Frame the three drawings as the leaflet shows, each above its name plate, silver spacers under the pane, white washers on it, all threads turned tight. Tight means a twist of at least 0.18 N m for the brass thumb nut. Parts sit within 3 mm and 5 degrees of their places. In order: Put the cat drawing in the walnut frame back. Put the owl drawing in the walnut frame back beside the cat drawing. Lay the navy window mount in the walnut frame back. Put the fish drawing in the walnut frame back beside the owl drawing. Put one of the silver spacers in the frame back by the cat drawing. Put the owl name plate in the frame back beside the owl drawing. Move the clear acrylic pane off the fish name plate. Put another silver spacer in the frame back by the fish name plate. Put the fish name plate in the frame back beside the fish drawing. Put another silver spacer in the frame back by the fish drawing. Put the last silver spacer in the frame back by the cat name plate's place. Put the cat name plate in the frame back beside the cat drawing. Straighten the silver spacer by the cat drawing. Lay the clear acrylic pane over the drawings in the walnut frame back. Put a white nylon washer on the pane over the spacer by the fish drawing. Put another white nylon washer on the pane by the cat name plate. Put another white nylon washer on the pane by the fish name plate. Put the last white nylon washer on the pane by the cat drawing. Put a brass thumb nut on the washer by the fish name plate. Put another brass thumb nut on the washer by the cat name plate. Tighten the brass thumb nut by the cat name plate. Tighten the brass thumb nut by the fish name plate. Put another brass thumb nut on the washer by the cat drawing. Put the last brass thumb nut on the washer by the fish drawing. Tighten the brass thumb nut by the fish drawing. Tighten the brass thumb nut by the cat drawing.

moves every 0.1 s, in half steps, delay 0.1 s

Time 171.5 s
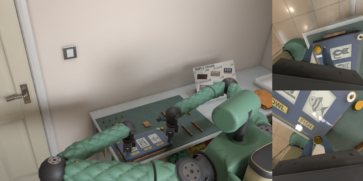C532 R556785551500600500516500599032e662720617 L489785517500600500492500600032e421700416

R502498498500424500500e494492499 L504498499500426500500
R502498498 L504498499500468500500
R502498498500494500500
hold
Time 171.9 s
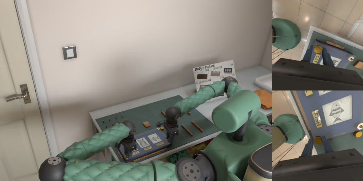C532 R556785551500600500462500592032e662718617 L490785517500600500442500581032e421700416

hold
R502498500500544500487 L502496500500544502488e499496510
R502498498500590500500 L502496498500588500500
R502498498500610500500 L502496498500610500500e499496506
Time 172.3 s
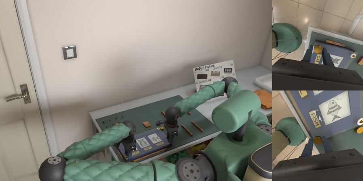C532 R556785551500600500481500598032e662718617 L490785517500600500459500591027e421700416

R502498498500612500500 L500498500500614500500
R502496500500610500500 L500498500500612500500e501496510
R502498500500614500500 L502498502500612500500
R502498500500614500500e498512500 L502498502502614500490e499498506
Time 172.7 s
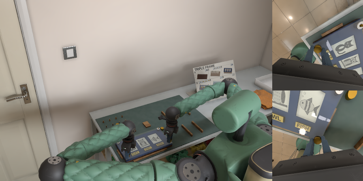C532 R556785551500600500557500582025e662721617 L490785517500600499538500593026e421699416

R502498500500612502500 L502498502502612500500
R500498498500610502490 L503498504502610500500e500498512
R502498498500614500500 L503498504502614500500
R502498498500612500500 L505498505502612498500e501498510
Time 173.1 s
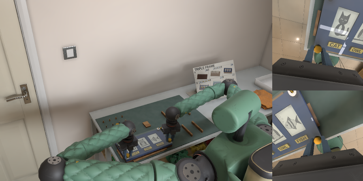C532 R556785551500600500599500515025e662723617 L489785516500600499593501537025e421699416

R500498498500612500500 L505498505502612498500
R500498498500612502500e496510499 L507498505502612498500e501498510
R500498498500612502500 L507498505502612498500e502498512
R500498500500614502500 L509498505500614498500e498498512
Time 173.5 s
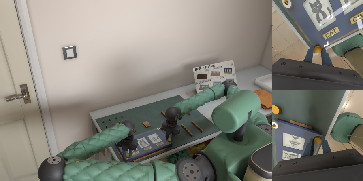C532 R556785551500600500579500439024e663725617 L489785517499600500591500459026e421699416

R502498500500612502500 L510498501500614498500e497502506
R502498500500614500500 L508498499502614498500e501500506
R502498500500612500500 L506498499500612498500e501500508
R502498500500614500500 L506498501500614498500
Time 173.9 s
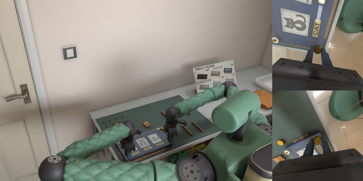C532 R556785551500600500511500401024e663727617 L489785517500600500533500406025e421698416

R502498500500610500500 L506498501500612498500e497502504
R502498500500612500500 L506498501500612498500
R502498500500612500500 L506498501500610500500e499498508
R502498500500612500500 L506498501500612500500
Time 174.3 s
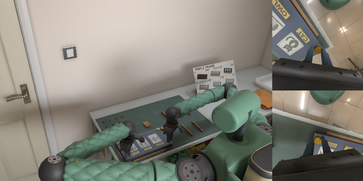C532 R556785551500600500436500423024e663730617 L489785517500600500455500411025e421698416

R502498500500612500500e496514499 L506498501500612498500e499498508
R502498500500614500500 L506498501500614498500
R502498500502614500500 L506498501500614498500e501496510
R502498500500612500500 L506498501500614498500
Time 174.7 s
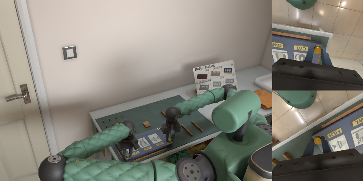C532 R556785551500600500400500493024e663733617 L489785517500600500404499470025e421698416

R502498500500610500500 L508498501500612498500
R502498500500592500500e496514499 L508498501500592498500e497500506
R502498500500552500500 L508498501500552498500
R502498500500496500510 L508498501500496498510
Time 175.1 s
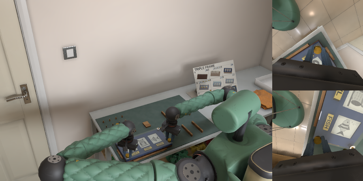C532 R556785551500600500419500559024e663736616 L489785517499600500408500539025e421698416

R502498500500440500507 L508498501502440498507
R502498500500402500500 L508498501502402498500e501502508
R502498498502386500500 L502498500500388500500e497498504
R500498498502388500500 L502496500500388500500
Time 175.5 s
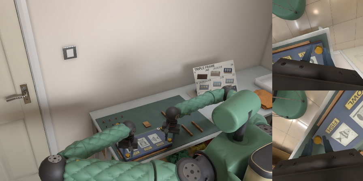C532 R556785551500600500402500518031e663735616 L490785517500600500400500495032e421698416

R500496498500388500500e496484501 L502496498500386500500e499502506
R502496498500388500500 L502496498500386500500
R504498499500388500500 L502496498500390500500e499500506
R502498500500388500500 L502498498500390500500
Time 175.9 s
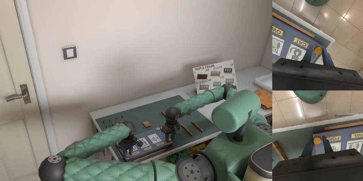C532 R556785551500600500419500441031e662731617 L490785517500600500435500424032e421698416

R502498500500388500500 L502498500500388500500e499498508
R502498498500388500500 L502498500500388500500
R502498498500388500500e498486502 L502496500500388500500e501498510
R502498498500388500500 L502498498500386500500
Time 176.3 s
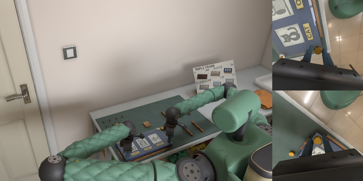C532 R556785551500600500488500401031e662729617 L490785517500600500510500401032e421699416

R502496498500390500500 L502496498500390500500
R502496500500386500500 L502496498500388500500e501500510
R502498500500388500500 L502496498500388500500
R502498500500388500500 L502496500500388500500
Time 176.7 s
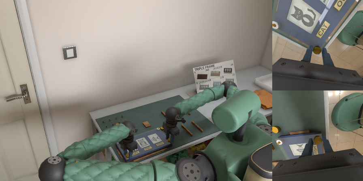C532 R556785551500600501563500422031e662726617 L489785517500600500579500438032e421699416

R502498498500388500500e498490500 L502498498500388500500e501500508
R502498498500390500500 L502496500500388500500
R502498498500390500500 L502496500500390500500
R502496498500386500500 L502498498500388500500e499502508
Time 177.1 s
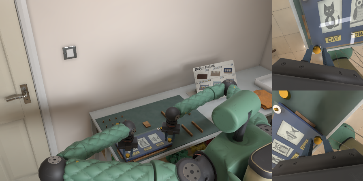C532 R556785551500600500600500490031e662724617 L490785517500600500599500514032e421699416

R502496500500386500500 L502498498500386500500
R502498500500386500500e498488500 L504496499500386500500e499498508
R502500498500388500500 L502498500500388500500
R502496498500388500500 L502496500500388500500e501498510
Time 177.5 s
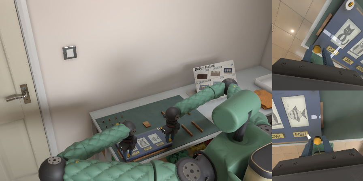C532 R556785551500600500576500565031e662722617 L490785517500600500559500581032e421700416

R502496500500386500500 L502498500500386500500
R502496500500390500500 L502496498500388500500e499502506
R502498498502388500500 L502496498500388500500
R502498498502390500500e494490499 L502496498500392500500e499498506
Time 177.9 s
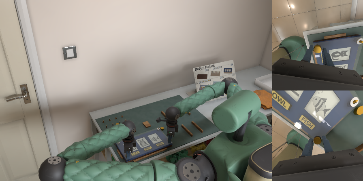C532 R556785551500600500505500600031e662720617 L490785517500600500482500598032e421700416

R502498498500424500500 L502498498500424500500
R502498500500466500500 L502498500500466500500
hold
hold
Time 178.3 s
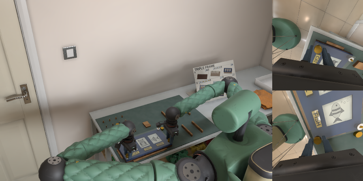C532 R556785551500600500461500592031e662718617 L490785517500600500442500581032e421700416

L502496498
hold
R502496498500504500488 L502496498500502500488
R502496498500536500500 L502498498500536500500
R502498498500578500500 L502498500500578500500e500498512
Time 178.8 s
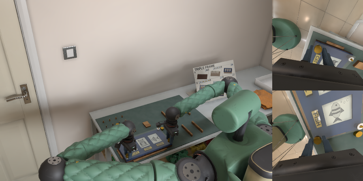C532 R556785551500600500464500593027e662718617 L490785517500600500444500583032e421700416

R502498500500606500500 L502498500500606500500
R502498500500612500500 L502496498500610500500e501496510
R502498498500612502500 L502496498500612500500
R502498498500612502490e500512500 L502496498502614500500e501498506
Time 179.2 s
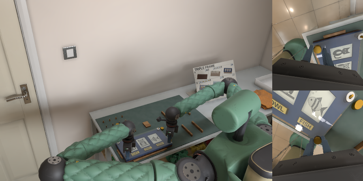C532 R556785551500600500537500593025e662720617 L490785517500600500514500599025e421700416

R502498498500612500500 L502496500502612500500
R502498498500612500500 L502496502502610500500
R502498498500612502500e500514500 L504496503500612500500e498496512
R502498498500612502500 L504496503500612500490
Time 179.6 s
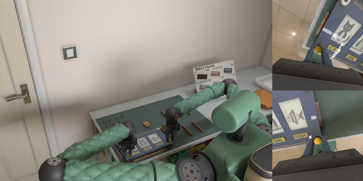C532 R556785551500600501592500539025e662722617 L489785517500600500581500559025e421700415

R502498498500614502500 L505496505502614500500e500494512
R502498498498614502500 L505496505502614500500
R500498498500612502500e498514500 L507496505502614500500e500496512
R500498498500612502500 L507496505502612498500e501496510
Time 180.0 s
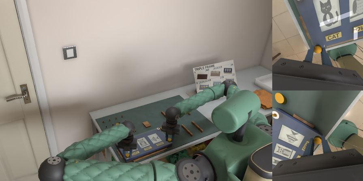C532 R556785551500600500592500460025e662725617 L489785517500600499598500483025e421699416

R500498498500614502500 L510496503502614498500e501498510
R500498498500612502500 L510496503502612498500e501500510
R500498498500612502500 L510498503500614498500e499500510
R500498498500612502500 L510498503500614498500e499502510
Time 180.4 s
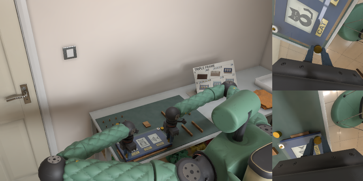C532 R556785551501600500534500406025e663726617 L489785517499600499555500417025e421698416

R500498498500612502500 L512498504501612496500e499502508
R500500498500614502500 L512498504501612496500e499500508
R500500500500614502500 L510496501501614496500e501500508
R500500500500612500500 L510496501500614498500e499500508
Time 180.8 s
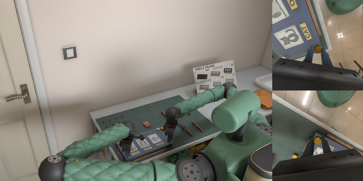C532 R556785551500600500456500410025e663729617 L489785517499600499479499402025e421698416

R500500500500614500500 L510496501500614498500e499502508
R500500500500612502500 L510496501500612498500e499504508
R500500500502612502500 L508498499500612498500e501500508
R500500500502612500500 L508498499500612498500e501498508
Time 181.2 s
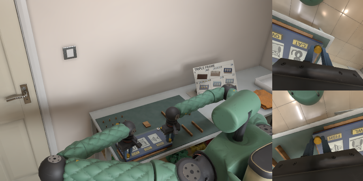C532 R556785551500600500405500469025e663732617 L489785517499600500414499448025e421698416

R500500500500612500500 L508498499498612498500e499498508
R500500500500612502500 L506498499498612498500e501500510
R502500500500598502500 L506498499498598498500
R502500500500558500500 L504496499500558498500
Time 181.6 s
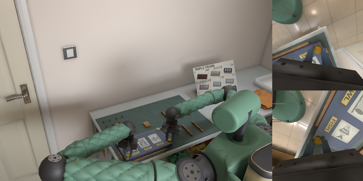C532 R556785551500600500412500547025e663735616 L489785517499600500403499525025e421698417

R502498500500508500510 L504496499500508498510
R500498498500450500507 L504496499500450498507e501500508
R500498500500408500500 L504496499500408500500
R502498500500390500500e498484502 L504496499500390500500e499500508
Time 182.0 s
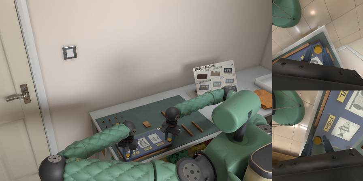C532 R556785551500600500408500540035e663736616 L490785517500600500402500518032e421698416

R504498499500388500500 L502498500500388500500
R502498498500386500500 L502498500500386500500e497500506
R502498498500388500500 L502498498500386500500
R502498500500388502500e500486502 L502498498500388500500e499500508
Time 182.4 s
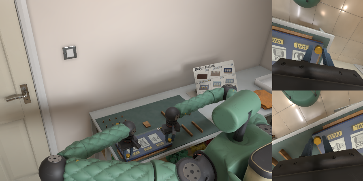C532 R556785551501600500408500461032e662733617 L490785517500600500419500441032e421698416

R502498500500388502500 L502498498500388500500
R502496500500388500500 L502496500500388500500e501498510
R502496498500386500500 L502496500500386500500
R502498498500388500500 L502496500500388500500e501500510
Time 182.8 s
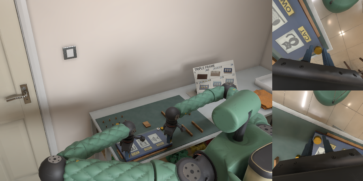C532 R556785551500600500463500407032e662730617 L490785517500600500485500401032e421699416

R502500498500386500500 L502498498500386500500
R502498498500388500500e498488502 L502496498500390500500e501500508
R502496500500388502500 L502498498500388500500
R502496500500390502500 L502496500500388500500e501498510
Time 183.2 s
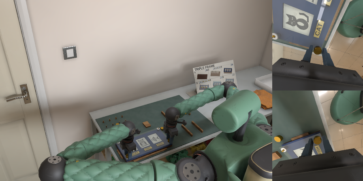C532 R556785551500600500543500410032e662727617 L490785517500600500562500421032e421699416

R502498498500390500500 L502498498500390500500
R502498498500388500500e494488499 L502496500500388500500
R502498498500388500500 L502498498500388500500
R502496500500390500500 L502496500500390500500
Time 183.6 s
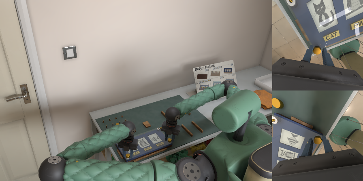C532 R556785551500600500594500467032e662725617 L490785517500600500599500489032e421699416

R502498500500386500500 L502498498500386500500e501502508
R502496500500388500500 L502496498500388500500
R502498498500386500500e496490499 L502496498500386500500e503498510
R502498498502388500500 L502496500500390500500
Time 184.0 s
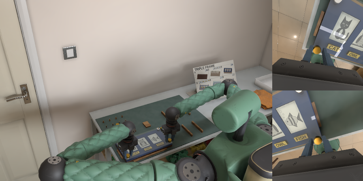C532 R556785551500600500589500545032e662723617 L490785517500600500576500565032e421700416

R502498498502386500500 L502496500500388500500
R502496500500390500500 L502498498500388500500e501502510
R502496500500388500500 L502498498500386500500
R502498500500388500500e498490500 L502496498500388500500e501498508
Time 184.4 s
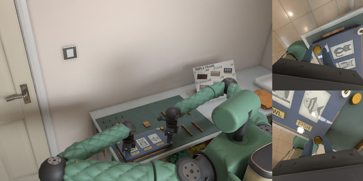C532 R556785551500600500529500596032e662720617 L490785517500600500506500600032e421700416

R502498498500388500500 L502496500500390500500
R502496498500416500500 L502496500500416500500
R502498498500460500500 L502498498500458500500
R502498500500490500500
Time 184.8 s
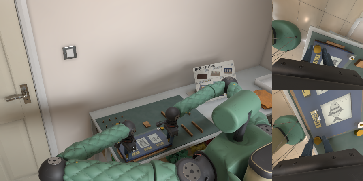C532 R556785551500600500463500593032e662718617 L489785517500600500443500582032e421700416

hold
hold
R502498498500508500488 L502496500500508500488
R502498498500546500500 L502496500500546500500e499494508
